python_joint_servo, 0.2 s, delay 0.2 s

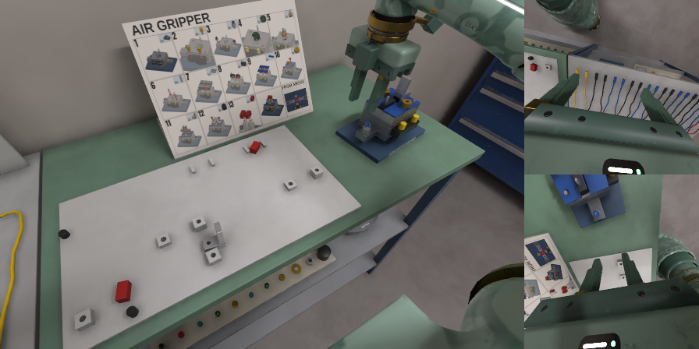R joints 86 73 -60 102 141 -136 -13, 455 -428 1031, 2 0 -100, -100 -3 -2, 36. L joints 37 146 -23 131 162 -85 32, 268 411 1123, 0 0 -100, 0 100 0, 110. Torso joints 285. Base. Head -29 49. Camera 156 -38 1318, 58 -32 -75, -48 -88 0
right.servo_j([1.502, 1.271, -1.043, 1.782, 2.454, -2.379, -0.218])
right.gripper.move(0.036)
left.servo_j([0.647, 2.545, -0.405, 2.287, 2.831, -1.491, 0.564])
left.gripper.move(0.110)
torso.move(0.285)
base.move(0.000, 0.000, 0.000)
head.move(-0.498, 0.850)

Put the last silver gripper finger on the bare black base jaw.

right.servo_j([1.540, 1.162, -1.134, 2.015, 2.448, -2.298, 0.126])
left.servo_j([0.647, 2.545, -0.406, 2.286, 2.831, -1.490, 0.563])
